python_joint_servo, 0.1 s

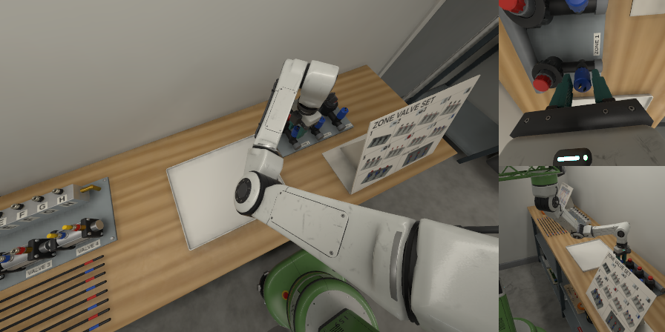R joints -35 40 76 99 -40 -106 -143, 729 -162 92, 0 0 -100, -100 -6 0, 38. Torso joints 594. Base. Head -28 68. Camera 492 168 629, 33 -18 -93, -47 -88 0
arm.servo_j([-0.617, 0.695, 1.331, 1.726, -0.701, -1.846, -2.503])
arm.gripper.move(0.038)
torso.move(0.594)
base.move(0.000, 0.000, 0.000)
head.move(-0.490, 1.187)

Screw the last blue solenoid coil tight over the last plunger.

arm.servo_j([-0.616, 0.668, 1.303, 1.733, -0.676, -1.865, -2.592])
head.move(-0.490, 1.185)
